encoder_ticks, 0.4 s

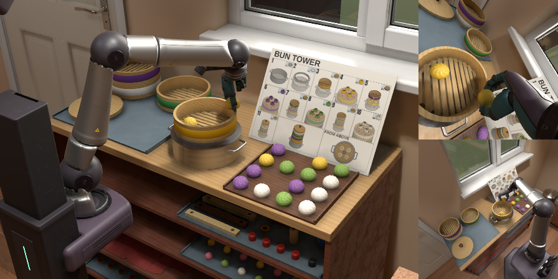R joints 35 21 4 82 36 66 -89, 542 -167 176, 7 -7 -100, 71 70 0, 37, tips 15 19 125, 24 71 125, 6 72 125, -10 42 59, -22 40 54. Torso joints 501. Base. Camera -808 -1115 1045, 68 52 -52, 59 -81 -5
2441,2286,2093,2983,2463,2804,1031,37,15,19,125,24,71,125,6,72,125,-10,42,59,-22,40,54,501,0,0,2048

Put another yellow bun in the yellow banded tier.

2416,2242,2106,3056,2466,2759,1045,22,15,25,124,23,68,125,6,69,124,-10,41,60,-21,40,54,501,0,0,2048
